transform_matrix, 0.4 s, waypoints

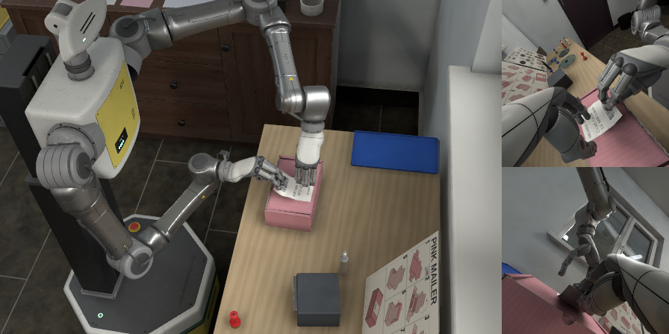R 547 42 846, 85 -5 -53, 53 -4 85, 0, tips 17 43 134, 26 54 135, 7 55 135, -12 52 132. L 616 70 863, 0 14 -99, 0 99 14, 41, tips 14 -22 134, 25 -79 136, 7 -80 135, -11 -79 131. Base. Camera 777 -1093 2259, -17 63 -76, 98 19 -6
right matrix: 0.065 0.526 0.848 0.547 0.998 -0.037 -0.054 0.042 0.003 0.850 -0.527 0.846; gripper: 0.000; thumb: 0.017 0.043 0.134; index: 0.026 0.054 0.135; middle: 0.007 0.055 0.135; ring: -0.012 0.052 0.132
left matrix: -1.000 -0.002 -0.002 0.616 -0.002 0.990 0.143 0.070 0.002 0.143 -0.990 0.863; gripper: 0.041; thumb: 0.014 -0.022 0.134; index: 0.025 -0.079 0.136; middle: 0.007 -0.080 0.135; ring: -0.011 -0.079 0.131
base: 0.000 0.000 0.000

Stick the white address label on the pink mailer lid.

right matrix: 0.065 0.526 0.848 0.547 0.998 -0.036 -0.054 0.043 0.003 0.850 -0.527 0.847; thumb: 0.017 0.063 0.126; index: 0.022 0.042 0.130; middle: 0.006 0.048 0.131
left matrix: -1.000 -0.004 0.006 0.616 -0.003 0.990 0.139 0.066 -0.006 0.139 -0.990 0.827; index: 0.025 -0.078 0.135
